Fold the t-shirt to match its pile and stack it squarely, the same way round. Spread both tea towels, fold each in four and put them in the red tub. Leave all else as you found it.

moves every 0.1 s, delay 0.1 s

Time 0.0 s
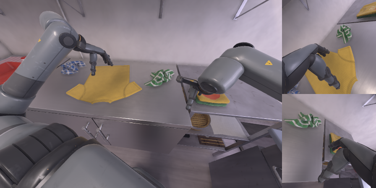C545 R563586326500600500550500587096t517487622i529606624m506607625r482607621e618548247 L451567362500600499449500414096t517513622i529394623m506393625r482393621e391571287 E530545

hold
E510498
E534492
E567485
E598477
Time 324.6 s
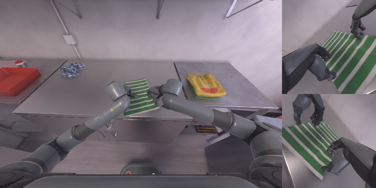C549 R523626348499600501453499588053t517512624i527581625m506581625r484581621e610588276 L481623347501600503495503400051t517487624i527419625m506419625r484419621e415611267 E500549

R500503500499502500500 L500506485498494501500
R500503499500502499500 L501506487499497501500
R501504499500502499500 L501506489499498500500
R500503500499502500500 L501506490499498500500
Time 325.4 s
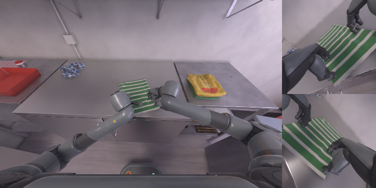C549 R523629347501600499459501591052t517513624i527581625m506581625r484581621e609590276 L482628335500600499510499400051t517487624i527419625m506419625r484419621e416615262 E500549

L501503497500499500500
R500500500500501500500
hold
hold
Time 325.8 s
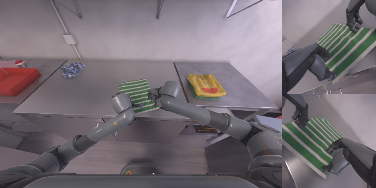C549 R523630347501600498460502592052t517513624i527581625m506581625r484581621e609590276 L483630334500600498511498401051t517487624i527419625m506419625r484419621e416615261 E500549

R500502500 L500501501
R499504500 L501504502
R499506499 L501505503
R499506499 L501506503
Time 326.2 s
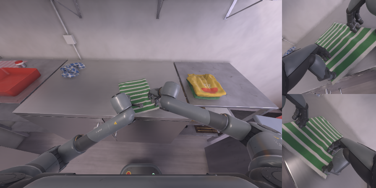C549 R523630348501600498460502592052t517513624i527581625m506581625r484581621e608591276 L483630335500600498511498401051t517487624i527419625m506419625r484419621e416615261 E500549

R500507500 L501507502
R500507500 L500507501
R500507500 L500507500
R500507500 L500506500
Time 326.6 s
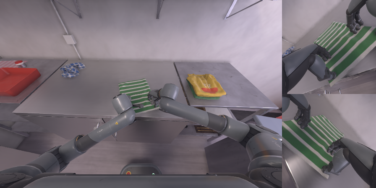C549 R523633347500600498460502592052t517513624i527581625m506581625r484581621e608592275 L483633336500600498511498401051t517487624i527419625m506419625r484419621e416615261 E500549

R500506500 L500505500
R500504500 L500505500
R500504500
R500504500 Lt500501500i500499500
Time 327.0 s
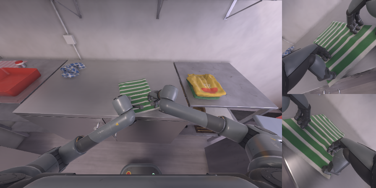C549 R523635348500600499460501592051t517513624i527580625m506581624r484581621e608593275 L483635336500600499511499401051t517487624i527420625m506420625r484419621e416615260 E500549

hold
Ri500501500
Rt500503500i500498500m500498500r500497500 Lt500497500i500502500m500503500r500503500
Rt500505500i500495500m500495500r500495500 Lt500495500i500505500m500505500r500505500
R500504501 L499504501r500505500
Rt500504500i500495500m500496500r500495500 Lt500495500i500505500m500505500r500505500
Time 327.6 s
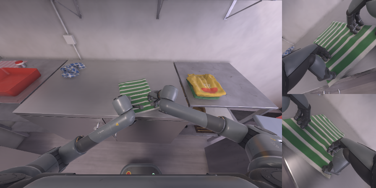C549 R523635348500600499460501592048t517515624i526579624m506579624r485579621e608593275 L483635336500600499511499401048t516486624i526421625m506421624r485421621e416615260 E500549

R500504501t500504500i500495500m500496500r500495500 L499504501t500496500i500505500m500505500r500505500
R500504502t500504500m500496500r500495500 L499504502t500496500m500505500r500505500
Rt500504500i500496500m500496500r500495500 Lt501496500i500504500m500505500r500505500
R501504502t500504500i500496500m500496500r500495500 Lt501496500i500504500m500505500r500505500
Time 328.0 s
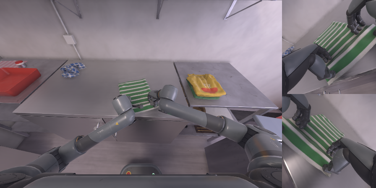C549 R523635348500600499460501592039t517518624i526573624m506574624r485573621e607593275 L483635337500600499511499401038t516482624i526427624m506427624r485428621e416615261 E500549

Rt500504500i500496500m500496500r500495500 L499504501t501495500i500504500m500505500r500505500
R501504502t500505500i500496500m500496500r500495500 L499504502i500504500m500505500r500505500
Rt500505500i500496500m500496500r500495500 L499504502t500495500i500504500m500505500r500505500
R501504502t500505500i500496500m500496500r500495500 L499504502t500495500i500504500m500505500r500505500
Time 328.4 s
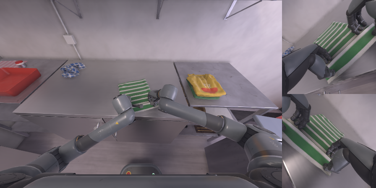C549 R522635349500600499460501592031t516522624i526570624m506569624r486567621e607593276 L483635337501600499511499401030t517478624i526430624m506433625r486434621e416615261 E500549

R501504502t500505500i500496500m500496501r500495500 Lt500495500i500504500m500505500r500505500
R501504502t500505500i500495500m500496501r500495500 L498505502t500495500i500504500m500505500r500506500
R501504502t501505500i500495500m500496500r500495500 Lt500495500i500505500m500505500r500506500
R500504502t501506500i500495500m500495500r500495500 L498505502t501495500i500504500m500505500r501506500
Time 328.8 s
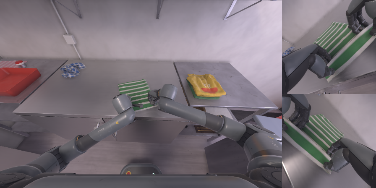C549 R522635350500600499460501592022t516527624i525566625m506564625r486561621e607593276 L483635338501600499511499401021t516474624i525434625m506439625r486440621e416615261 E500549

R500504502t500506500i500495500m500495500r500495500 Lt501494500i500505500m500505500r501506500
Rt500506500i500495500m500495500r500495500 Lt501494500i500505500m500505500r501506500
Rt500506500i500495500m500494500r500495500 Lt500494500i500505500m500506500r501506500
Rt500507500i499494500m500494500r500495500 L499505501t500498499i500505500m500506499r500505499
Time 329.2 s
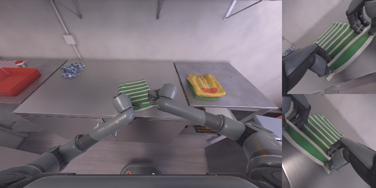C549 R522635350500600498460502592012t517531624i525560625m506559625r487555621e606593277 L483635338501600499511499401012t517470624i525439625m506443625r487447621e416615262 E500549

Rt500503499i499494499m500494499r500495500 Lt500498499i499505500m500504499
Ri499493499m500499499r500496500 Li499506500m500501499
Ri499494500 Li499506500r500501500
Li499507499
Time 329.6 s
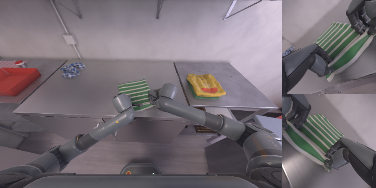C549 R522635350500600498460502592006t516532624i524555625m506554625r487549621e606593277 L483635338500600499511499401008t516470624i524444625m506447625r487452621e416615262 E500549

Rt500504499i500494499 Lt500496500i500504499m500501500
Rt502516495i499492496m500496498 Lt502483495i499509496m500505498
Rt503529489i499485493m500492497 Lt503471489i499516492m500509496
Rt505537483i498480489m500490495 Lt505463483i498521489m500511494
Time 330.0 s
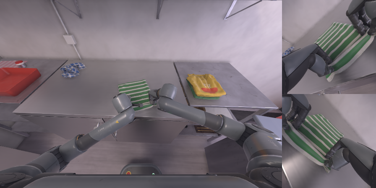C549 R522635350500600498460502592004t516533624i524551625m506555624r487548621e606593277 L483635338501600499511499401005t516469624i524448625m506447625r487452621e416615262 E500549

Rm500490496 Li498520490
Rt505536483i498480490
Lm500511495
Lt505466484i498521490
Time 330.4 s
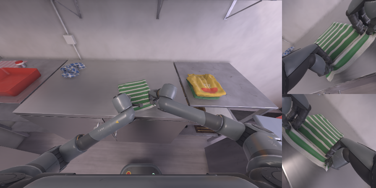C549 R522635350500600499460501592000t516537623i524553625m506554624r487549622e606593277 L483635338501600499511499401001t516465623i524449625m506448624r487452621e416615262 E500549

hold
R501502500m500489495 L499503500
R501499501 L499500500t505465484i498521490m500512495
R501496501 L499498501
R501493501t505535483i498477489 L499495501i498522490
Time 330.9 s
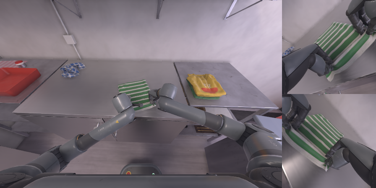C549 R522635350500600498460502592000t516536623i524553625m506553625r487549622e606593276 L483634338500600498511498401000t516465623i524449625m506448625r487452621e417615261 E500549

R500491501 L499492501t505464483m500512494
R500491502 L499491501i498522489
R500490503e501493506 L498490502t505462482i498522489m500512494
R500489504 L498489504
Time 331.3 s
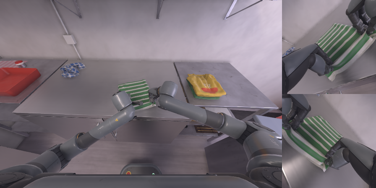C549 R522631350500600498460502592000t516537623i524553626m506554625r487549622e606592277 L482631339500600498511498401000t516466624i524450625m506449625r487453621e417615263 E500549

R500488505 L498488505
R499487506 L498487506
R500491505 L499491504
R500497502 L499496502
